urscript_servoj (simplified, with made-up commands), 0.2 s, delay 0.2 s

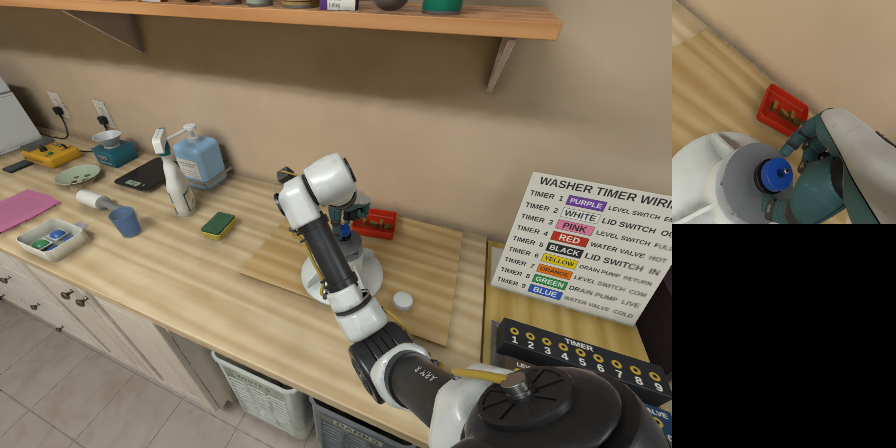R joints 31 12 104 -20 -110 41, 492 -373 1074, 0 0 -100, 55 -83 0, 30, tips 14 16 124, 15 77 126, 6 44 70, -10 41 62, -22 40 56. Torso joints 424. Base. Head -35 40. Camera 64 -53 1537, 62 -44 -65, -57 -82 0
servoj([0.5465, 0.2012, 1.8092, -0.3490, -1.9224, 0.7214])
rq_move(176)
set_thumb([0.014, 0.016, 0.124])
set_index([0.015, 0.077, 0.126])
set_middle([0.006, 0.044, 0.070])
set_ring([-0.010, 0.041, 0.062])
set_little([-0.022, 0.040, 0.056])
set_torso([0.424])
set_base([0.000, 0.000, 0.0000])
set_head([-0.6111, 0.6966])

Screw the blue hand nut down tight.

servoj([0.4379, 0.4100, 1.9741, 0.1261, -1.8148, 0.4812])
rq_move(179)
set_middle([0.006, 0.043, 0.074])
set_ring([-0.010, 0.040, 0.066])
set_little([-0.022, 0.040, 0.058])
set_base([0.000, 0.000, -0.0002])
